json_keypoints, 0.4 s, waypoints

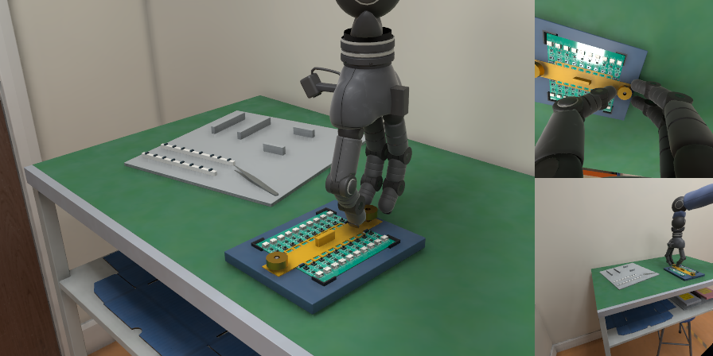R 834 -252 825, 0 0 -100, 92 38 0, 24, tips 0 -24 177, 15 21 178, -15 24 178. Camera 390 -819 1189, 43 80 -41, 87 -50 -5
{"arm": {"points": [834.5, -251.2, 945.0, 814.0, -260.2, 825.0, 854.8, -243.3, 824.9], "thumb": [0.0, -24.2, 177.1], "index": [15.2, 21.0, 177.9], "middle": [-15.2, 23.9, 178.3]}}

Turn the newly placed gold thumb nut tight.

{"arm": {"points": [834.4, -254.0, 944.8, 826.8, -275.7, 824.9, 843.7, -234.4, 824.7], "thumb": [0.0, -24.8, 177.0], "index": [15.2, 21.9, 177.9], "middle": [-15.2, 22.7, 177.3]}}
